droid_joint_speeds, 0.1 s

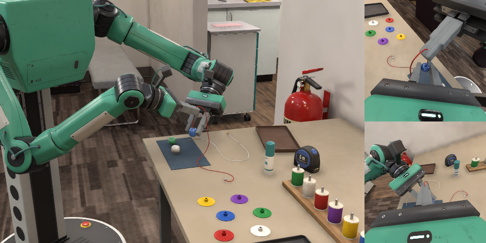R joints 38 2 -27 94 -125 67 -19, 667 88 1036, 35 85 -40, 88 -44 -16, 0. L joints 53 37 -53 92 -87 61 -41, 661 94 972, 16 -77 -62, -98 -22 2, 24. Torso joints 663. Camera 1476 -874 1480, -62 70 -36, 75 66 -1

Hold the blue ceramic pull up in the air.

[-0.06, 0.01, -0.03, -0.04, 0.00, -0.07, -0.07, 1.00, -0.01, 0.00, 0.01, -0.02, 0.04, 0.00, -0.02, 1.00, 0.000]
